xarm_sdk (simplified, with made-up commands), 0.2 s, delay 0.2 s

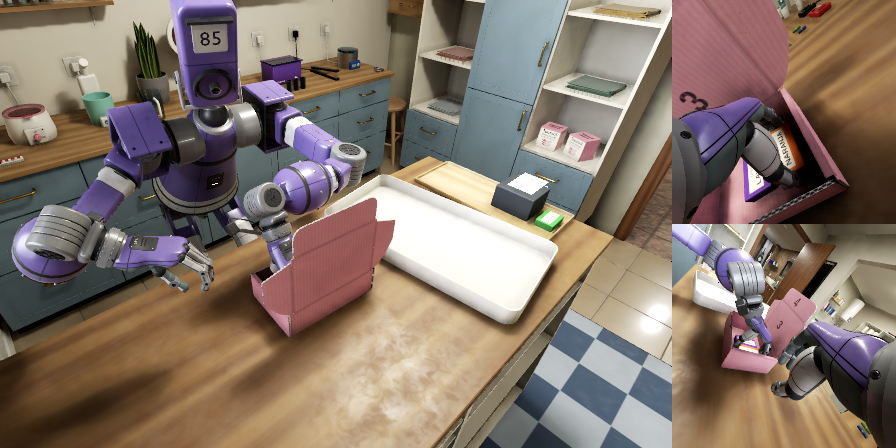R 538 -250 162, 18 33 -93, 43 82 38, 30, tips 15 25 124, 21 69 125, 4 69 126, -12 70 121. L 567 -68 28, 0 0 -100, -100 0 0, 75, tips 15 -2 124, 21 -92 126, 4 -92 125, -13 -92 122. Base. Camera 1100 -378 685, -62 51 -60, 62 79 3
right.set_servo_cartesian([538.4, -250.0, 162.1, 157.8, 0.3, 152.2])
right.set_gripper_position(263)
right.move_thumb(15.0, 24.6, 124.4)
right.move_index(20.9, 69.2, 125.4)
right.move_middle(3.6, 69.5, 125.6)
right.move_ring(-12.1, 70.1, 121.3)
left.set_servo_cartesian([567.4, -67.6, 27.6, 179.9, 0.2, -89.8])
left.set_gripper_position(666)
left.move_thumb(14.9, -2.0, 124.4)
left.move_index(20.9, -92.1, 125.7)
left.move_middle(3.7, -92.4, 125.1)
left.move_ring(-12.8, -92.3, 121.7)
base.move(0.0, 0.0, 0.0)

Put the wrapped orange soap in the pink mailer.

right.set_servo_cartesian([538.4, -250.1, 162.0, 157.8, 0.3, 152.2])
right.set_gripper_position(262)
right.move_thumb(15.2, 24.7, 124.4)
right.move_middle(3.7, 70.2, 125.6)
right.move_ring(-12.0, 70.7, 121.3)
left.set_servo_cartesian([567.9, -66.9, 16.7, 180.0, 0.2, -89.8])
left.set_gripper_position(546)
left.move_thumb(14.9, -3.3, 124.3)
left.move_index(20.9, -91.5, 125.6)
left.move_middle(3.8, -92.3, 125.1)
left.move_ring(-12.7, -92.3, 121.7)
base.move(-0.1, 0.0, 0.0)
